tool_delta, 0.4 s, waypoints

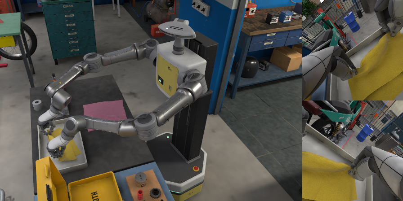R -537 1070 1075, 0 100 0, -94 0 -35, 0, tips 18 45 132, 18 61 134, 7 48 68, -12 47 60. L -441 1077 919, 0 100 1, 94 0 35, 0, tips 17 -42 134, 18 -58 135, 7 -49 68, -11 -46 60. Base. Camera 1108, 2 61 79, 100 -3 0

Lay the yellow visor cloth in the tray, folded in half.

R500500500t501514494i502484493m500500500r500500500 L506515496500500500501t501482493i503517493m500500500r500500500 B500500500
